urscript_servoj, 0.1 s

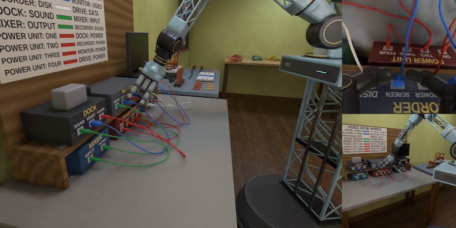R joints 18 48 17 100 -70 14 -17, 858 -96 141, 44 -9 -89, 28 96 4, 22, tips 0 -22 158, 30 125 157, 0 23 161, -30 118 162. Torso joints 583. Camera 847 884 421, -12 -93 -35, -99 12 2
servoj([0.3188, 0.8423, 0.2927, 1.7520, -1.2169, 0.2497, -0.3012])
rq_move(219)
set_thumb([0.000, -0.022, 0.158])
set_index([0.030, 0.125, 0.157])
set_middle([0.000, 0.023, 0.161])
set_ring([-0.030, 0.118, 0.162])
set_torso([0.583])

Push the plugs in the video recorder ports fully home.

servoj([0.3227, 0.8423, 0.2979, 1.7519, -1.2130, 0.2529, -0.3072])
rq_move(228)
set_index([0.030, 0.127, 0.154])
set_middle([0.000, 0.019, 0.161])
set_ring([-0.030, 0.125, 0.157])
